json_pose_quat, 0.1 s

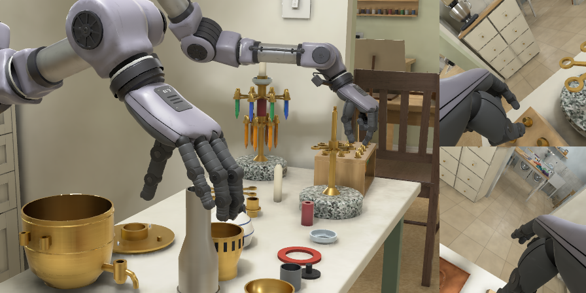R 600 -440 270, 0 0 -100, 100 0 0, 96, tips 15 -12 123, 26 105 124, 5 106 125, -16 106 122, -40 102 103. L 518 548 150, 0 0 -100, -100 6 0, 12, tips 15 -27 125, 22 -65 126, 5 -44 74, -11 -40 66, -27 -38 60. Base. Camera 989 -1107 506, -45 86 -22, 88 47 1
{"right": {"position": [0.600, -0.440, 0.270], "rotation": [0.000, 0.707, 0.707, 0.000], "gripper": 0.096, "thumb": [0.015, -0.012, 0.123], "index": [0.026, 0.105, 0.124], "middle": [0.005, 0.106, 0.125], "ring": [-0.016, 0.106, 0.122], "little": [-0.040, 0.102, 0.103]}, "left": {"position": [0.518, 0.548, 0.150], "rotation": [0.000, 0.686, -0.727, -0.003], "gripper": 0.012, "thumb": [0.015, -0.027, 0.125], "index": [0.022, -0.065, 0.126], "middle": [0.005, -0.044, 0.074], "ring": [-0.011, -0.040, 0.066], "little": [-0.027, -0.038, 0.060]}, "base": [0.000, 0.000, 0.000]}

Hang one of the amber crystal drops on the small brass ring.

{"left": {"position": [0.518, 0.548, 0.137], "thumb": [0.015, -0.029, 0.125], "index": [0.022, -0.064, 0.126], "middle": [0.005, -0.043, 0.075]}}
